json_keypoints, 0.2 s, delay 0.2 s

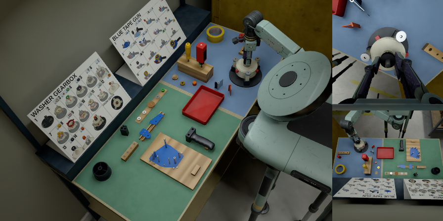R 463 -434 125, -1 0 -100, 50 -87 0, 37. Base. Camera 39 728 1343, 40 -45 -80, -82 -56 -10
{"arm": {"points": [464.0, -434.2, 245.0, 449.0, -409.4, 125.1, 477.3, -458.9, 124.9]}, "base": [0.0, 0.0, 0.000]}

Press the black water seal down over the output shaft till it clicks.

{"arm": {"points": [463.3, -435.0, 235.0, 452.3, -414.5, 114.9, 475.8, -455.7, 115.1]}, "base": [0.1, -0.2, 0.000]}
